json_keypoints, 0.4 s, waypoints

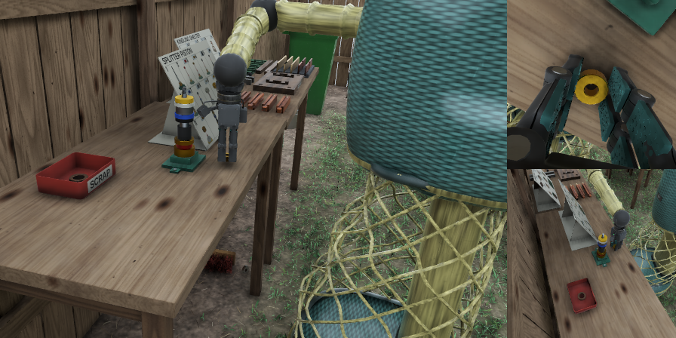R 480 163 836, 0 0 -100, 47 -88 0, 29. Base. Camera -53 1209 1304, 36 -84 -40, -91 -42 6
{"arm": {"points": [479.7, 163.7, 956.1, 468.2, 184.9, 836.0, 491.3, 141.9, 836.1]}, "base": [0.0, 0.0, 0.000]}

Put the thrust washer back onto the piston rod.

{"arm": {"points": [481.7, 166.3, 1007.8, 464.1, 174.2, 887.7, 499.0, 156.4, 887.8]}, "base": [0.1, 0.0, 0.000]}
